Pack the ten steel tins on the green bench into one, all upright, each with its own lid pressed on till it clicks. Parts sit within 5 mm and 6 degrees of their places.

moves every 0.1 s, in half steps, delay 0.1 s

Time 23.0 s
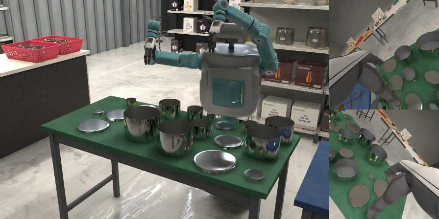C521 R479623777500600500471500404096t515488623i521606624m504606625e478631843 L563589702500600500529500596096t515512623i521394624m504394625e632578736

hold
R501494502 L501492502
R501478504e494492485 L501476504e498482509
R501460504498500501500e490480478 L502458506498500501500e497466513
R501448504e493464481 L502448506e493458519
R501450502e494456487 L501452502e487462522
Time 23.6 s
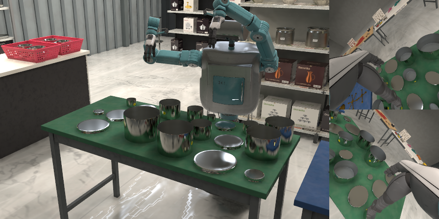C521 R480617777500600499471499404096t515488623i521606624m504606625e477629841 L563582703500600499529501596096t515512623i521394624m504394625e632574739

R499456496e498456492 L498458494e485466521
R498470494e499466498 L498472492e493470510
R499486496502500499500e499482498 L498488494502500499500e500480500
R499498496 L499500496
hold
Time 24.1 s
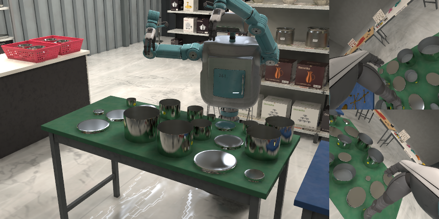C521 R479608777500600500471500404096t515488623i521606624m504606625e477620839 L563574702500600500529500596096t515512623i521394624m504394625e629566742

hold
L501496502
hold
B507501494
B520503484
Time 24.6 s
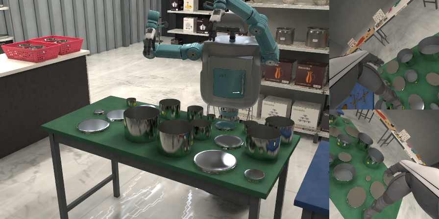C521 R479609777500600500471500404096t515488623i521606624m504606625e477620839 L563575702500600500529500596096t515512623i521394624m504394625e629566742

R499502496 B534505472
B546507462
B554507456
B557507454
B556507455
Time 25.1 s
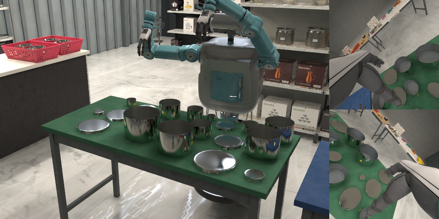C521 R472609773500600500460500408096t515488623i521606624m504606625e476620835 L546575689500600500540500592096t515512623i521394624m504394625e617566721

B550507459
B540506467
B526504477
B512502489
hold
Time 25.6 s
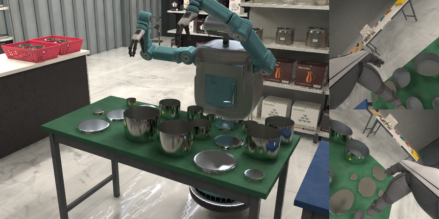C521 R461609768500600500448500415096t515488623i521606624m504606625e474620829 L522575674500600500552500585096t515512623i521394624m504394625e598566697

hold
hold
hold
hold
hold
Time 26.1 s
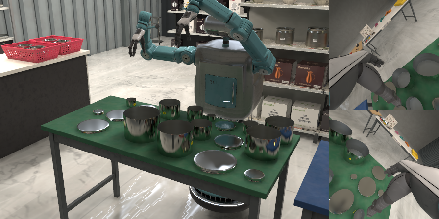C521 R461609769500600500448500415096t515488623i521606624m504606625e474620829 L523575675500600500552500585096t515512623i521394624m504394625e597566697

hold
Lt500502499i500497498m500499499
Lt500509496i500489495m500493497
Lt500517491i500482489m500486492
Lt500519488i500479486m500480486
Lt502515488i500486489m500486489
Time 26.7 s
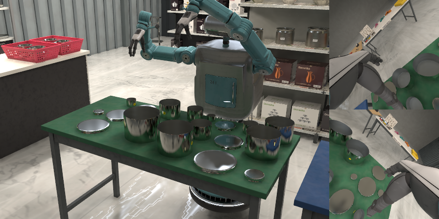C521 R461609769500600500448500415096t515488623i521606624m504606625e474620829 L523575675500600500552500585096t515524617i521382618m504384620e597566697

Lt502509491i500492491m500491492
Lm500495495
Lt497502498
Lt498501499i500499499
Rt500498499i500503498m500501499
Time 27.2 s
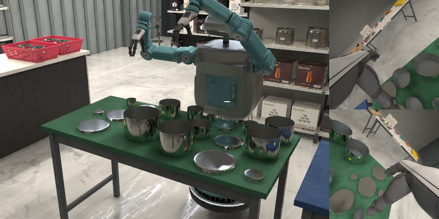C521 R461609769500600500448500415096t515488623i521606624m504606625e474620829 L523575675500600500552500585096t515536607i521371607m504370608e597566697

Rt500491496i500511495m500507497
Rt500483491i500517490m500514492
Rt501481488i500521485m500520486
Rt503485488i500516487m500514489
Rt500491491i500509491m500509492
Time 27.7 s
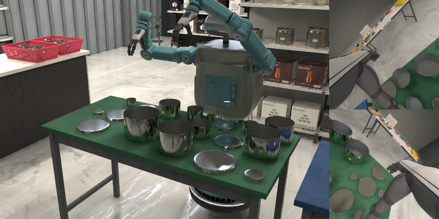C521 R461609769500600500448500415096t516470613i521623615m504623615e474620829 L523575675500600500552500585096t515537606i521370607m504370608e597566697

Rt501496495i500504495m500505495
Rt497498498
Rt499499499
L498502501
L491504505505502505500
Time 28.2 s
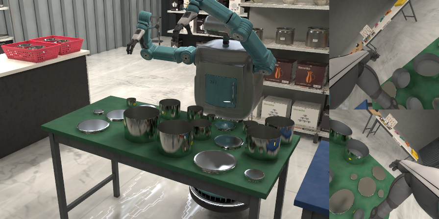C521 R461609769500600500448500415096t515463606i521629607m504630608e474620829 L523575675500600500552500585096t515537606i521370607m504370608e597566697

L480510512511504509500
L469514517519506516500
L459518526529508521500e503510481
L452516536537510527500e506512476
L448514545546510531500e504518470
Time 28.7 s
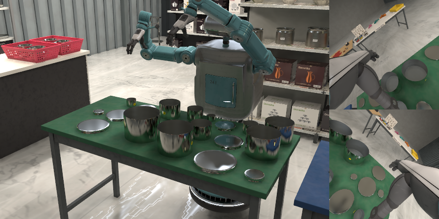C521 R461609768500600500448500415096t515463606i521629607m504630608e474620829 L515578680488598517557493582096t515537606i521370607m504370608e597568694

L445506555558508536500e504524463
L444494561569506539500e507528459
L447478564582502540500e509530458
L455458562594500538500e507536457
L464438549605496535500e508542454
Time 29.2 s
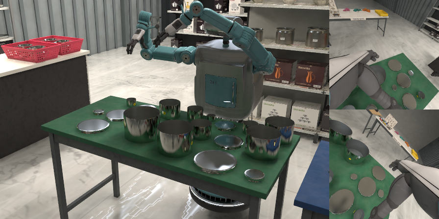C521 R461609769500600500448500415096t515463606i521629607m504630608e474620829 L500575698462562569567467566096t515537606i521370607m504370608e598574685

L475418528619492531500e509546452
L487404497630490526500e511552449
L497400459640490519500e515558450
L504408418649490513500e516560452
L509428377657492506500e523566454
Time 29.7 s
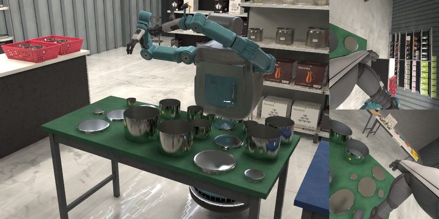C521 R461609769500600500448500415096t515463606i521629607m504630608e474620829 L495548698451456576576436511096t515537606i521371607m504370608e601586673

L514462340663494498500e523570456
L517504315666496493500e526574460
L518552304670500490500e525576464
L521596307673502489500
L526636323675504489500
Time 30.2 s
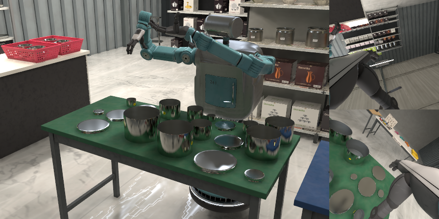C521 R461609768500600500448500415096t515463606i521629607m504630608e474620829 L498546649445426461574479436096t515537606i521371607m504370608e607604662

L532664346669502488500
L536678374651494483500
L541676401620482469500e526524489
L551660423582474452500
L566640438549472437500
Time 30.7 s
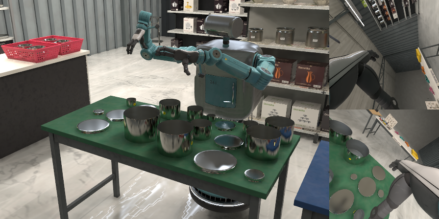C521 R461609768500600500448500415096t515463606i521629607m504630608e474620829 L508594612449529419582543464096t515537606i521371607m504370608e616617657

L583616448527476426500
L596596459518482424500e518456497
L604578469518488429500e518456499
L606562479520492436500e516460500
L603546488521494442500e511464503
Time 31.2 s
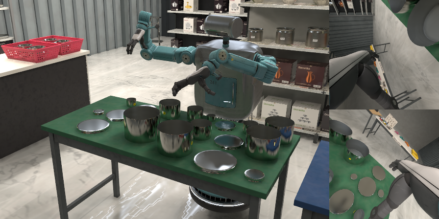C521 R461609768500600500448500415096t515463606i521629607m504630608e474620829 L534623601495566425598489485096t515537606i521371607m504370608e621610656

L596534496522496450500e511468503
L586522503521500457500e512472505
L577514508519500464500e507476502
L564508507517500472500e509486502
L550504507515500479500e509486504
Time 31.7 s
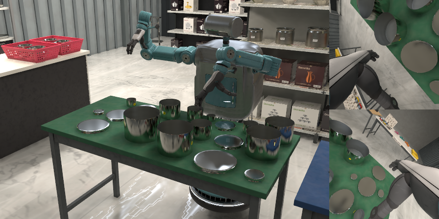C521 R461609768500600500448500415096t515463606i521629607m504630608e474620829 L558630601525574437587454481096t515537606i521371607m504370608e625602656

L537502506510500485500
L524500506507500490500
hold
L502500499501500498500
L500500500
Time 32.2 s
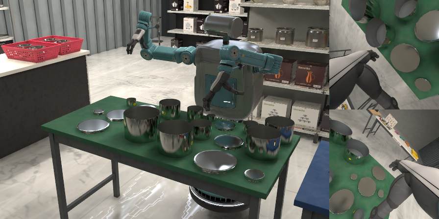C521 R461609769500600500448500415096t515463606i521629607m504630608e474620829 L566631603532576443582448476096t515537606i521371607m504370608e626600656

L500500500
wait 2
R498502499
R494504500498500499500
R487506499495498497500
R483508498495498497500
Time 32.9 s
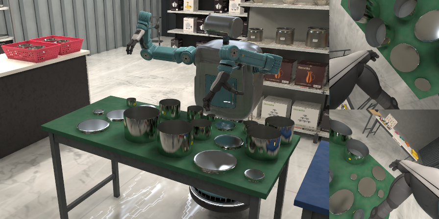C521 R460609768500600500448500415096t515463606i521629607m504630608e474620829 L566631603532575443582447476096t515537606i521371607m504370608e626600656

R478512496493498498500e498524494
R474516495491496496500e498528492
R469520492489494497500e500532492
R465524487489494497500e499536490
R464526481489492497500e495536481
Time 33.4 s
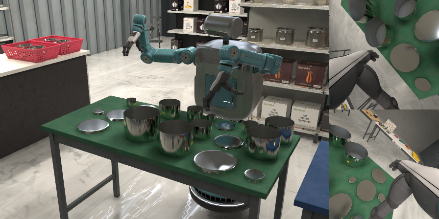C521 R454613767504600492451495413096t515463606i521629607m504630608e474626828 L566631603532575443582447476096t515537606i521371607m504370608e626600656

R461530471488490495500e493540475
R461532463487488497500e493540469
R462536454485486500500e494544462
R465538441486484502500e491542453
R467538426486482502500e490540443
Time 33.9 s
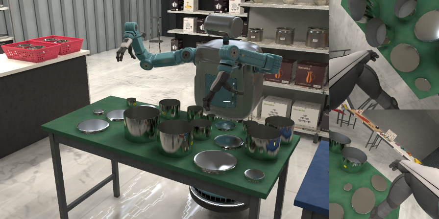C521 R444621758508598481459486410096t515463606i521629607m504630608e472636821 L566631603532575443582447476096t515537606i521371607m504370608e626600656

R473532412487478506500e488532433
R482526399488476510500e487524425
R491522386489472513500e489518416
R505520376492468515500e490508413
R521522374498466515500
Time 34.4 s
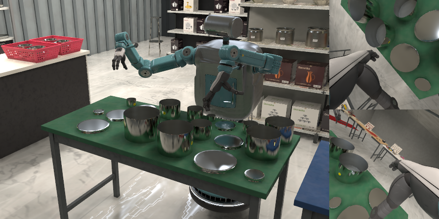C521 R438629734507596473480474405096t515463606i521629607m504630608e469643802 L566631603532575443582447476096t515537606i521371607m504370608e626600656

R539526377504462513500
R551528384510460512500e499482421
R559528390512460513500e501474427
R561526400513460515500e504470431
R563524406512462520500e506466432
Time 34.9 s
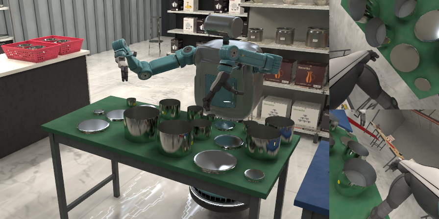C521 R448635702504598480517479404096t515463606i521629607m504630608e468639780 L566631603532575443582447476096t515537606i521371607m504370608e626600656

R559518415512464522500e508460433
R556514424513466525500e511454437
R548510433514468527500e513450442
R540506443514470529500e516448446
R530504452514474529500e518448452
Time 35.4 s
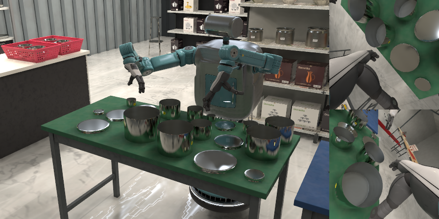C521 R463640681488599492550499414096t515463606i521629607m504630608e470628762 L566631603532575443582447476096t515537606i521371607m504370608e626600656

R522500459512476530500e520448459
R513496465510480530500e519448464
R507490471510482530500e521450469
R500486477510486530500e521454471
R493484483510488528500e520454476
